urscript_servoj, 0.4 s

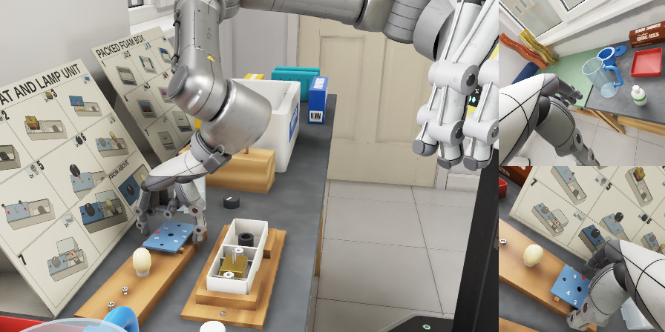R joints 91 49 -99 94 -116 84 -58, 646 -212 36, 1 -1 -100, 62 -78 2, 49, tips 11 6 134, 16 95 136, 7 48 80, -11 43 71. L joints 63 54 -18 120 63 -115 55, 618 269 339, 0 0 -100, -100 0 0, 104, tips 9 10 133, 25 -112 135, 6 -113 135, -11 -113 131. Torso joints 581. Base. Camera 947 449 443, -52 -76 -38, -82 57 0
servoj([1.5926, 0.8472, -1.7296, 1.6436, -2.0304, 1.4631, -1.0206]) # right
rq_move(134) # right
set_thumb([0.011, 0.006, 0.134]) # right
set_index([0.016, 0.095, 0.136]) # right
set_middle([0.007, 0.048, 0.080]) # right
set_ring([-0.011, 0.043, 0.071]) # right
servoj([1.0920, 0.9347, -0.3104, 2.1012, 1.0935, -2.0153, 0.9574]) # left
rq_move(0) # left
set_thumb([0.009, 0.010, 0.133]) # left
set_index([0.025, -0.112, 0.135]) # left
set_middle([0.006, -0.113, 0.135]) # left
set_ring([-0.011, -0.113, 0.131]) # left
set_torso([0.581])
set_base([0.000, 0.000, 0.0000])

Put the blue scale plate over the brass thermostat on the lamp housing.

servoj([1.5913, 0.8474, -1.7301, 1.6435, -2.0331, 1.4612, -1.0194]) # right
rq_move(143) # right
set_thumb([0.012, 0.009, 0.134]) # right
set_index([0.016, 0.091, 0.136]) # right
